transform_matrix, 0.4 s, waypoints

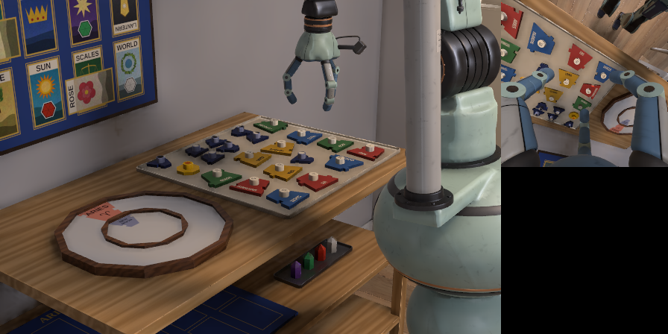R 351 -125 216, 0 1 -100, 0 100 1, 90, tips 0 -58 147, 44 25 147, -44 25 147. Base. Camera -551 1220 707, 58 -72 -37, -78 -63 -1
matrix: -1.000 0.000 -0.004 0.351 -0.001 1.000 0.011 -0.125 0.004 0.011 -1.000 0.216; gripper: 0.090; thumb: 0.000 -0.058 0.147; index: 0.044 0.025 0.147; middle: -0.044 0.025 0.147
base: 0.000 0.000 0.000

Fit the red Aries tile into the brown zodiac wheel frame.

matrix: -1.000 0.000 0.000 0.361 0.000 1.000 0.000 -0.232 0.000 0.000 -1.000 0.156; gripper: 0.057; thumb: 0.000 -0.043 0.146; index: 0.028 0.016 0.147; middle: -0.028 0.016 0.147
